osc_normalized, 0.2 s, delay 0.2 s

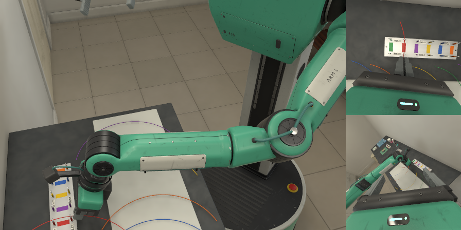R 477 -227 1238, 74 45 -50, 36 -89 -27, 110. L 770 -90 883, 29 -27 -92, -69 -72 -1, 4. Camera 1003 358 1621, -58 -44 -68, -60 80 0

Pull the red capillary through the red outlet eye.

[0.000, 0.000, 0.000, 0.000, 0.000, 0.000, -1.00, -0.002, 0.004, 0.015, 0.000, 0.000, 0.000, 0.56]
